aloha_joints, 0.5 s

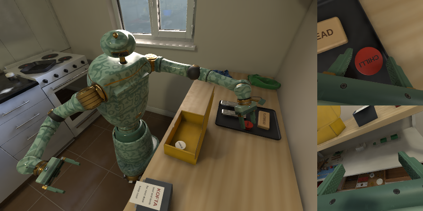R joints -47 19 65 104 -66 86 -107, 219 -516 18, 89 40 -22, 37 -91 -19, 110. L joints 99 17 -80 27 -109 71 -40, 797 241 35, 44 -22 -87, -45 -89 0, 70. Torso joints 200. Base. Camera 770 -485 670, -50 59 -63, 80 60 -7
[1.724, 0.297, -1.402, 0.466, -1.910, 1.239, -0.700, 0.63, -0.823, 0.337, 1.131, 1.821, -1.143, 1.493, -1.860, 1.00, 0.200, 0.000, 0.000, 0.000]

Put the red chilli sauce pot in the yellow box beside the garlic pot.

[1.725, 0.295, -1.403, 0.464, -1.911, 1.241, -0.699, 0.56, -0.823, 0.337, 1.131, 1.821, -1.143, 1.493, -1.860, 1.00, 0.200, 0.000, 0.000, 0.000]
